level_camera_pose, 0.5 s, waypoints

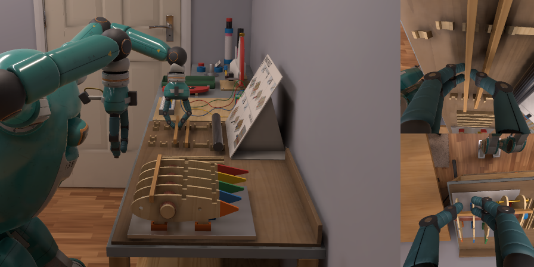R -183 427 1280, 0 100 0, 1 0 100, 15, tips 0 -17 146, 12 15 147, -12 15 146. L -77 576 2001, 0 98 -20, 100 0 0, 4, tips 0 11 145, 12 -9 146, -12 -10 146. Base. Camera 628, 0 29 96, 100 -1 0
R454607570500600500501500600015t500500500i500500500m500500500 L481644750500598480600500500004t500500500i500500500m500500500 B500500500

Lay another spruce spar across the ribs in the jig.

R454607570499600501501499600014m500499500 L483629733500598480600500500000t500479489i500516492m500517492 B500501499
